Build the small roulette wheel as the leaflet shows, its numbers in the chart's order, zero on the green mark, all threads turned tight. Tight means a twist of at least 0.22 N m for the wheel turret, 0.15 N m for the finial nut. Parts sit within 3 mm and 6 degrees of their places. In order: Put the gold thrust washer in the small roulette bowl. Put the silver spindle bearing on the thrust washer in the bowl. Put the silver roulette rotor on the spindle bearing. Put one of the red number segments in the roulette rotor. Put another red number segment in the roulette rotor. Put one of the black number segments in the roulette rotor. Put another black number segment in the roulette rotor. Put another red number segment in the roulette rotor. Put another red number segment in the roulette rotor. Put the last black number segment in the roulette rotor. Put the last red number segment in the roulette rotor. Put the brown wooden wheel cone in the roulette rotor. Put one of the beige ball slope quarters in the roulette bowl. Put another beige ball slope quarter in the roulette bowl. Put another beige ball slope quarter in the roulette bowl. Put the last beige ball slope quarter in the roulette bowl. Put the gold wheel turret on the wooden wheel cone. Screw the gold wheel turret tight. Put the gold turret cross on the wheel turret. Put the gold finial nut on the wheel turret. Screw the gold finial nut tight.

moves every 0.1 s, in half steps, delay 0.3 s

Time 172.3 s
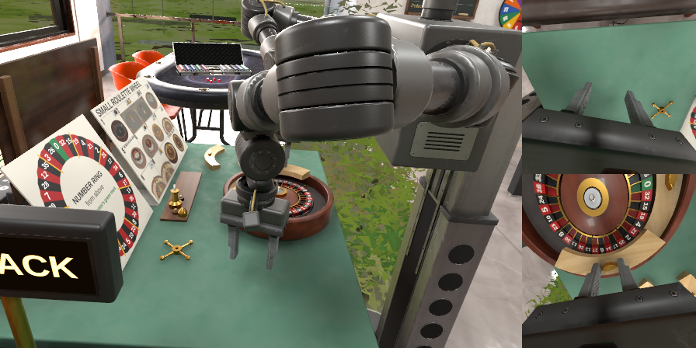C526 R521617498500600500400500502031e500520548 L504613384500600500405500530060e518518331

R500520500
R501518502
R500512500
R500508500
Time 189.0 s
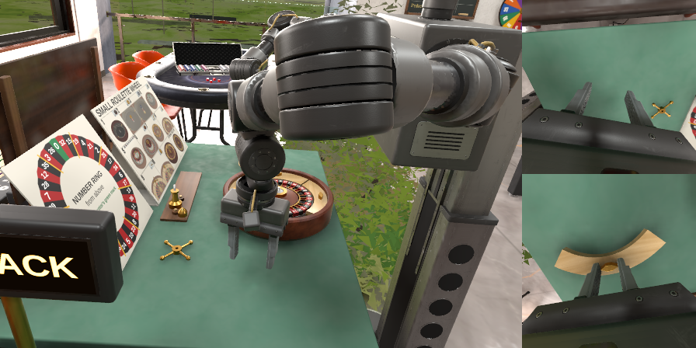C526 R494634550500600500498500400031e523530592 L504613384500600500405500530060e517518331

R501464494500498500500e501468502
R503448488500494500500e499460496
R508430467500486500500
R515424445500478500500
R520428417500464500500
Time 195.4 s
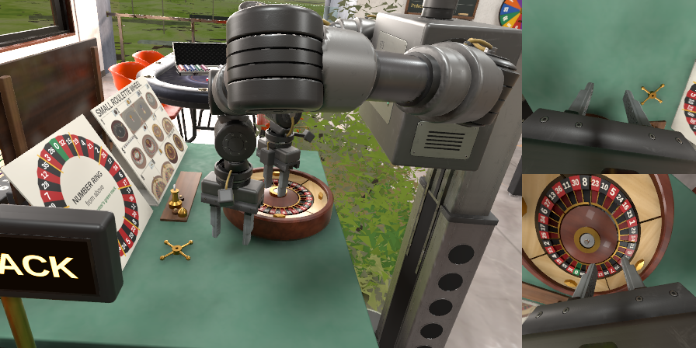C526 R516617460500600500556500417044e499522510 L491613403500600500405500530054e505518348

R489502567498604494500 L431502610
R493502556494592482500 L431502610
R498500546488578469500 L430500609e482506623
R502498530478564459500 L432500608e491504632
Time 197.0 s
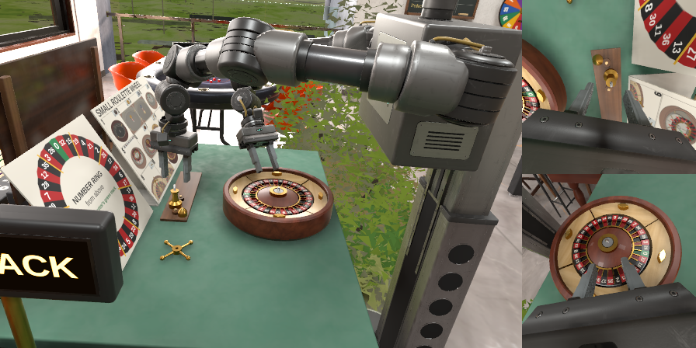C526 R513616486534568435411500454044e518547583 L452617467500600500405500530054e497527428

hold
hold
hold
R502498499500500500460 L498508501
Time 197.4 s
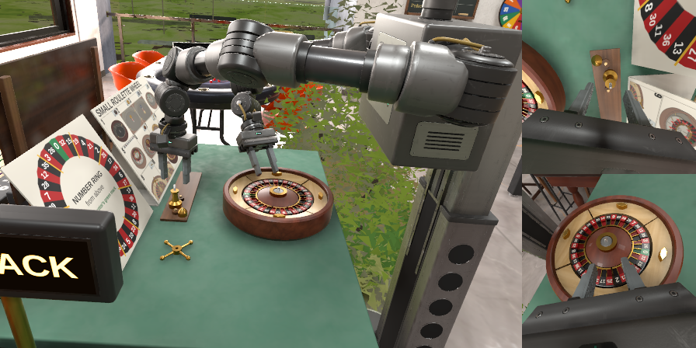C526 R513618486533567434411500455044e519549584 L451617466500600500405500530054e497528428

R502500499500500500460 L497518500
R500506500502500499460 L497534500
R498512501502500499463 L497546500
R498522501 L498556501
R500532503 L500558500
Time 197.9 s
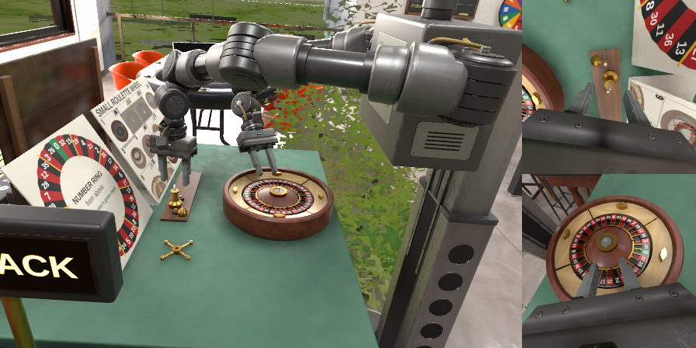C526 R513618486533567434411499455030e519550584 L451620466500600500405500530054e497530429

R500534503 L500554500
R500530503 L500546500
R500520500 L500534500
R500512500 L500522500
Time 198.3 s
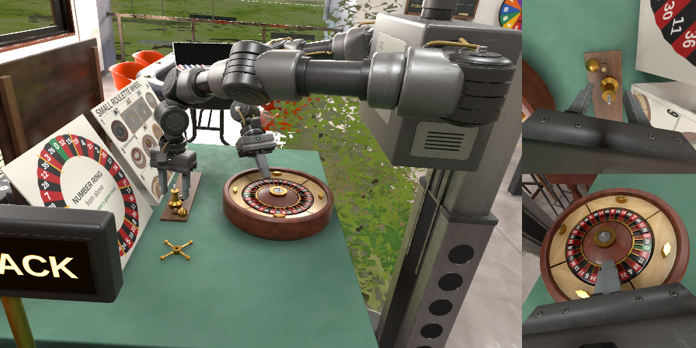C526 R513622486534567434411500455000e519552583 L451629466500600500405500530054e498538432

L500510500
L500504500
hold
hold
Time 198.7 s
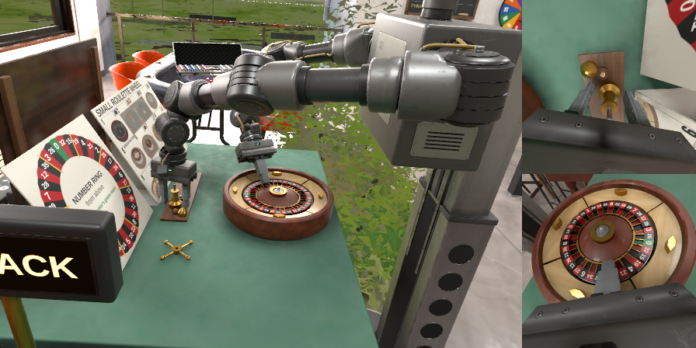C526 R513626486534567434411500455000e519554582 L451637466500600500405500530054e500544434

hold
L500498500500500500460
L500498500500500500460
L500500500500500500460
hold
L500500500500500500460
hold
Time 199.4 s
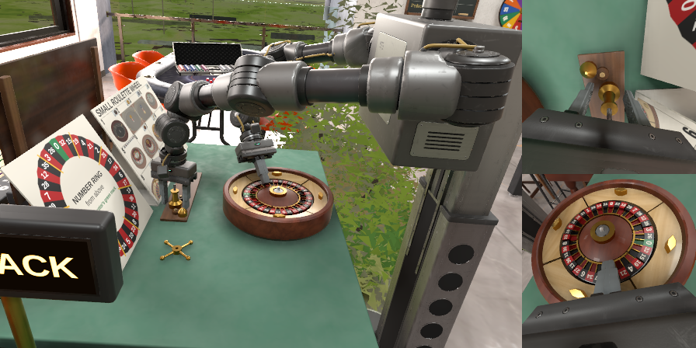C526 R513626486534567434411500455000e519554582 L451637466500600500405500530047e501544435

L500496500
L500490500
L502476499
L507458500
L517440500
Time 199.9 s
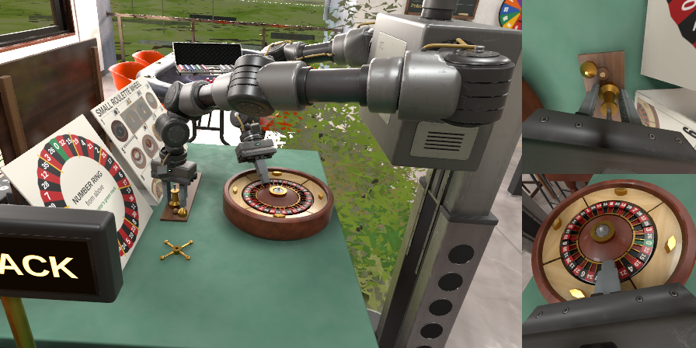C526 R513626486534567434411500455000e519554582 L451637466500600500405500530035e500544435

L530428501
L552424504499500498500e479426446
L579424507e480428438
L602436508e486440439
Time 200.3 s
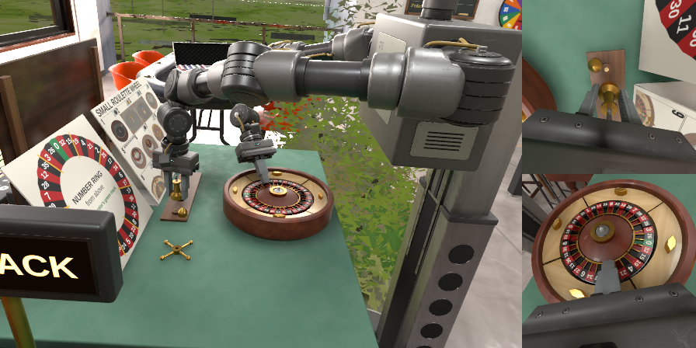C526 R513626486534567434411500455000e519554582 L453628466500600500405499530035e498537430

L616450508e492446451
L625468509e498456470
L627480510e501470487
R501502502 L630492510e503480500
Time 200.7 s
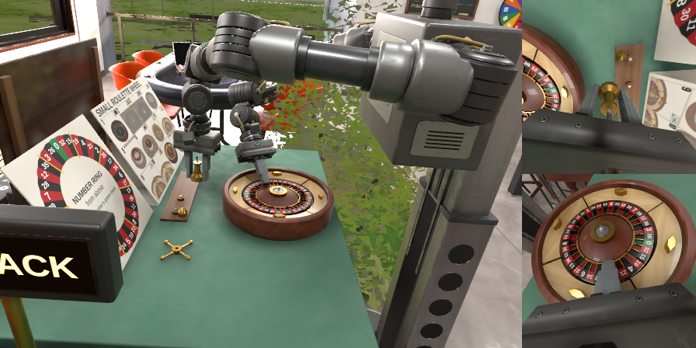C526 R513626486534567434411500455000e519554582 L469615468499600500405499530035e494524418

L627494510e507476517
L622496509e509482526
L609496508e508492529
L592498508
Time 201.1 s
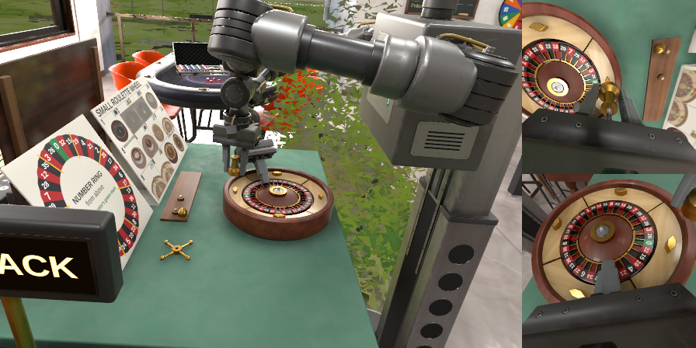C526 R513626486534567434411500455000e519554582 L490611469499600500405499530035e494517414

L573498507
L555498505
R500500500 L537498503500500500500
L520504500
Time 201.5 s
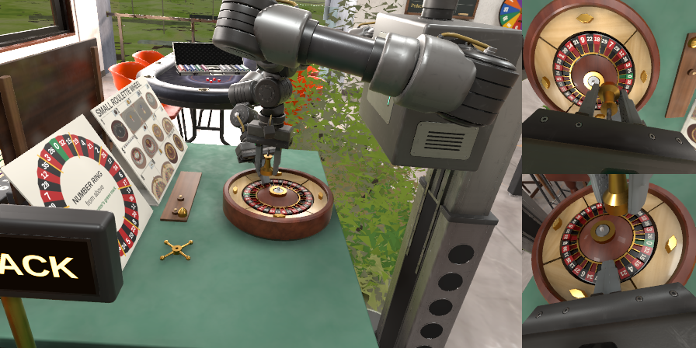C526 R513627486534567434411500455000e519554582 L513610471500600500405500530035e495515419

L508510501
L503514500
L500514500
L500510500
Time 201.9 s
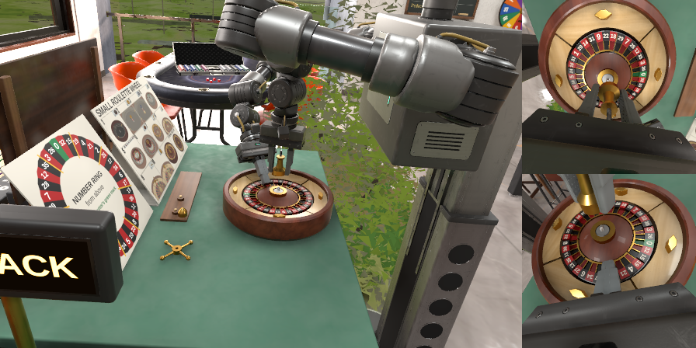C526 R513627486534567434411500455000e519554582 L520610472500600500405500530035e496515422

hold
L500500500
hold
hold
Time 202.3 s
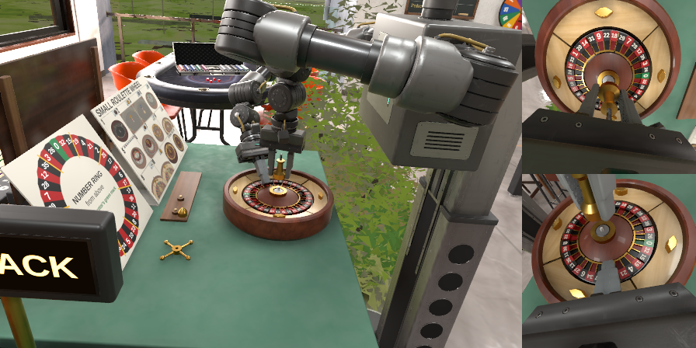C526 R513627486534567434411500455000e519554582 L520612472500600500405500530035e496518423

L500508500
L502518499
L503530498
L502534499
L502528499
L500518500
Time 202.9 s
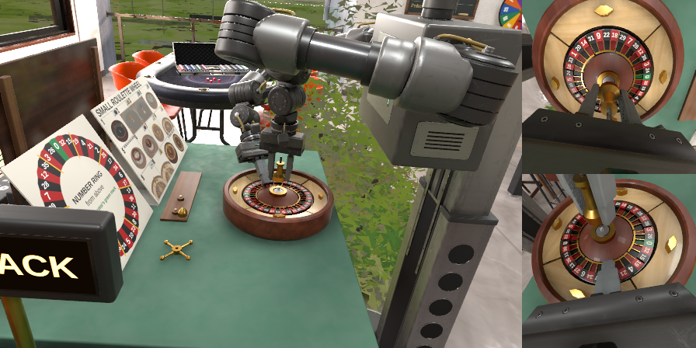C526 R513626486534567434411500455000e519554582 L520614472500600500405500530035e496519423

L500510500
L500508500
L500504500
L500502500
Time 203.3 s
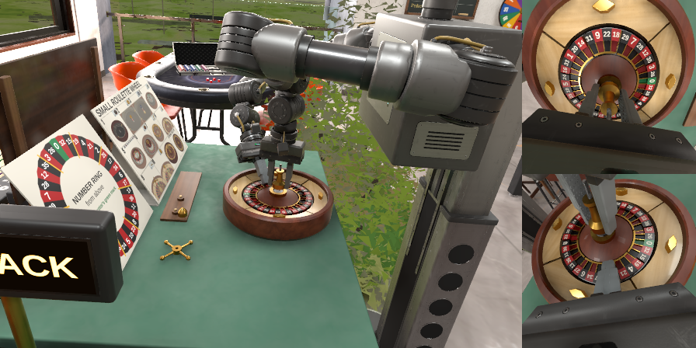C526 R513626486534567434411500455000e519554582 L521620472500600500405500530035e495524424

hold
hold
L500500500500524500500
L500502500500552500500e502488506
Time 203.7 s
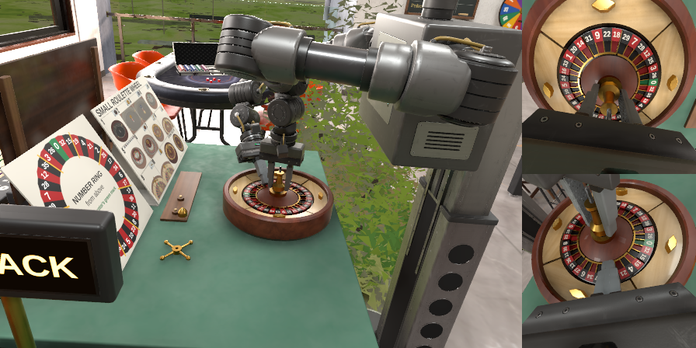C526 R513626486534567434411500455000e519554582 L521621471500600500405500530035e495525424

L500502500500586500500
L500502500500610500500
L500502500500624500500
L500502500501628502500e507476510
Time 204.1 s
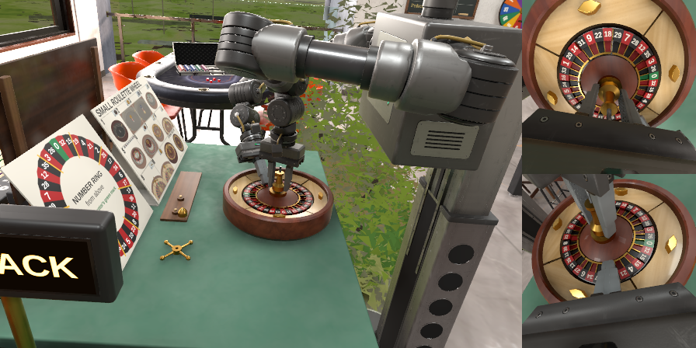C526 R513626486534567434411500455000e519554582 L521621471500600500414500551035e495524424

L500502500501628502500
L500502500501628502500
L500502500500628500500e508478514
L500502500500628500500
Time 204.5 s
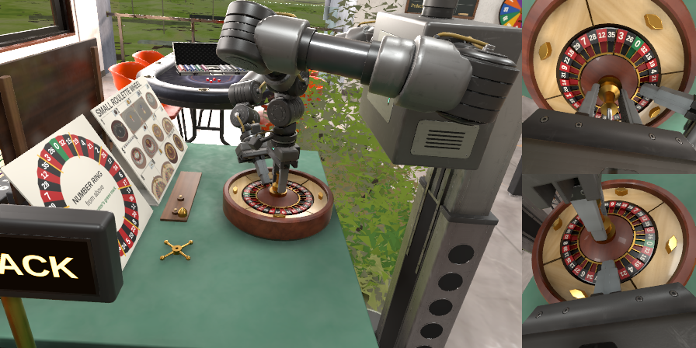C526 R513626486534567434411500455000e519554582 L521621471501600500469500595035e496520426

L500502500500626500500e503496508
L500502500500628500500
L500502500500628500500
L500502500500628500500e500504500
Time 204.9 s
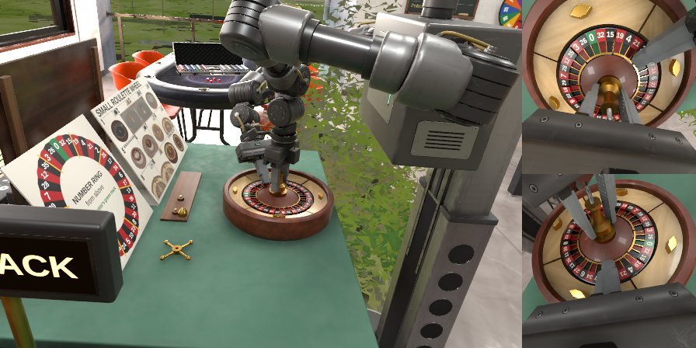C526 R513626486534567434411500455000e519554582 L521621471500600500562500579035e498515428

L500502500501626502500e498512497
L499502498500626500500
L499502498500628500500e498506497
L498502501500628500500
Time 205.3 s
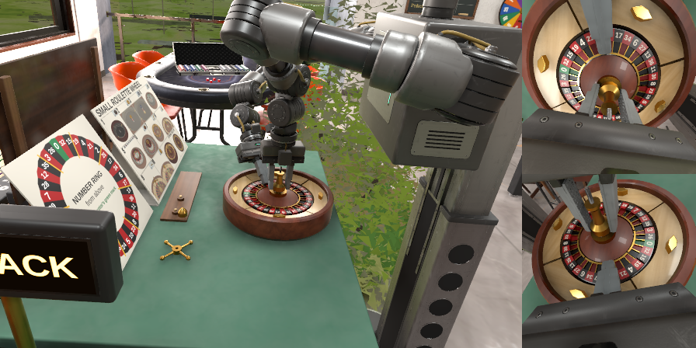C526 R513626486534567434411500455000e519554582 L521621471500600499599500514035e498515429

L498502501501628502500
L498502501501628502500e499504498
L500502500501628502500e497512495
L498502501500624500500
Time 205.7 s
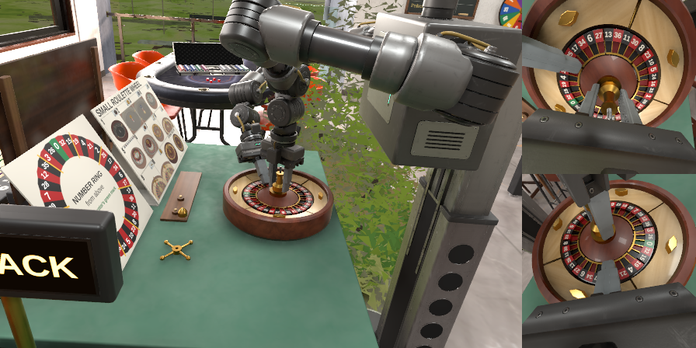C526 R513626486534567434411500455000e519554582 L521622471501600499568499426035e498516428

L498502501502604499500
L500502500500578500500
L500502500500542500500
hold
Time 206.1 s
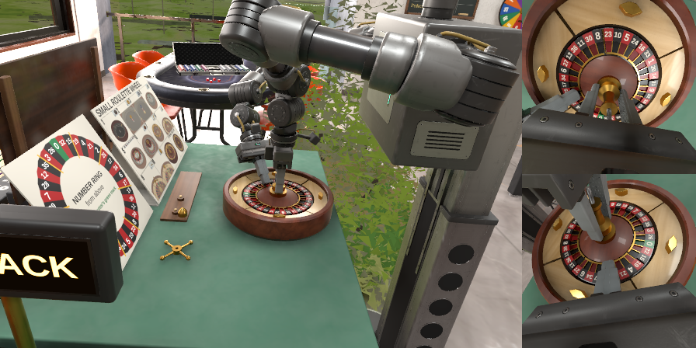C526 R513626486534567434411500455000e519554582 L521622471500600499489499401035e498516428

hold
hold
L500502500502500499510
hold
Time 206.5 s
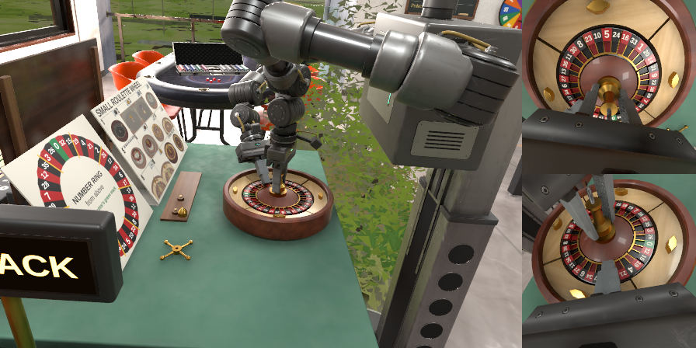C526 R513626486534567434411500455000e519554582 L521622471500600499464499407035e498514429

hold
hold
L498500501500486500500
L500500500500464500500
L500498500500436500500
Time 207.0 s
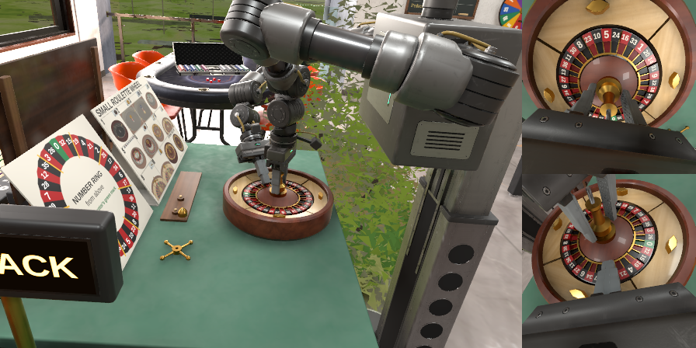C526 R513626486534567434411500455000e519554582 L521622471501600500463500407045e498515428

L500498500498406501500
L500498500500386500500
L500500500501378502500
L500500500501378502500e497516495
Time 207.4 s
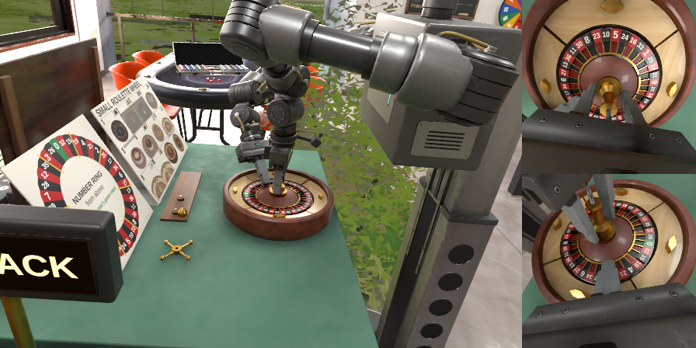C526 R513626486534567434411500455000e519554582 L521622471501600500485500401045e498516428

L501500502500376500500
L500498500500376500500
L500500500500378500500
L500500500500378500500
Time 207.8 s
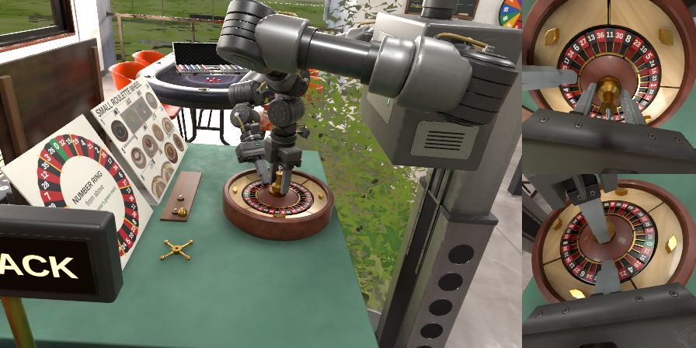C526 R513626486534567434411500455000e519554582 L521622471500600500552500414045e496520426

L500500500500378500500
L500500500500376500500
L500500500500376500500e498514494
L500502500500376500500
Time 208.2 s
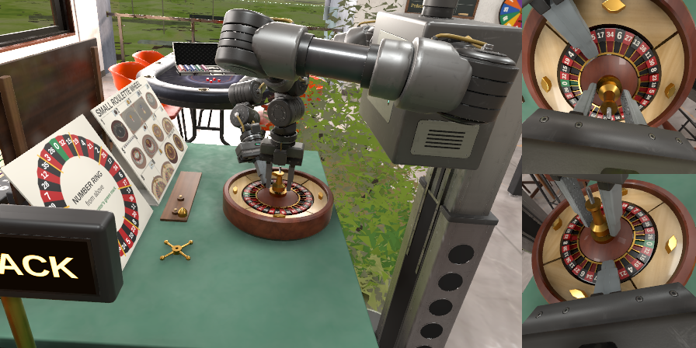C526 R513626486534567434411500455000e519554582 L521621471500600500600500492045e496524424

L500500500500378500500e503494505
L500498500500376500500
L500500500498378501500e501498504
L503502500500378500500e502504503
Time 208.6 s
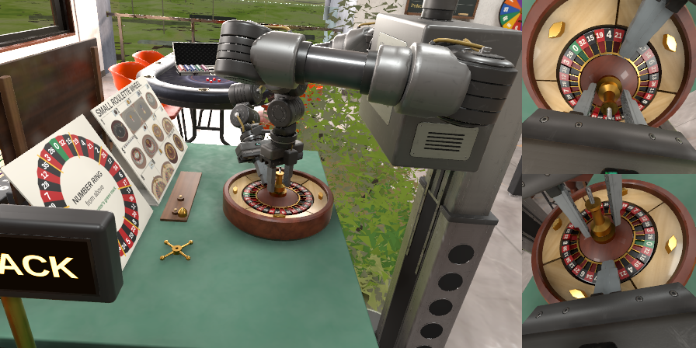C526 R513627486534567434411500455000e519555582 L521622471500600500573500568045e495527423

L500500500500378500500e500486503
L500500500500378500500
L498500501500376500500
Re498502501 L500502500500376500500e500502500
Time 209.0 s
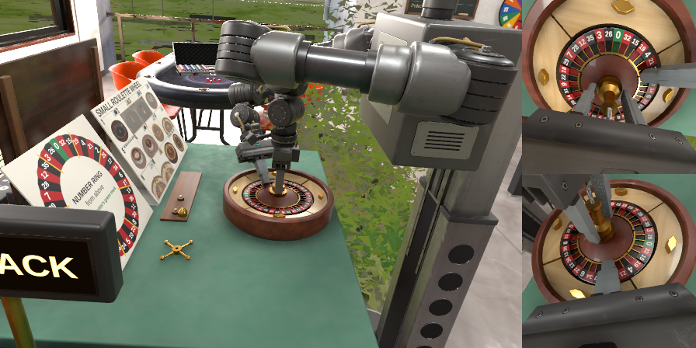C526 R513626486534567434411500455000e519554582 L521622471500600500498500600045e495527423

L499500498500376500500e503486505
L500498500500378500500
L500498500500378500500
L500500500500376500500e501500502
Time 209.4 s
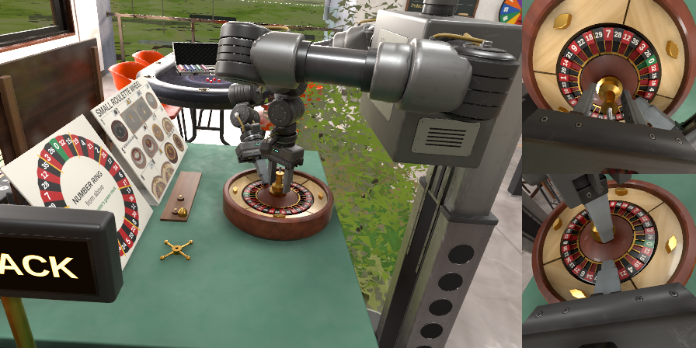C526 R513626486534567434411500455000e519553582 L521622471500600500424500565045e495527423

L500500500500376500500e500490503
Re504506502 L500498500500390500500
L500500500500412500500
L500502500500442500500
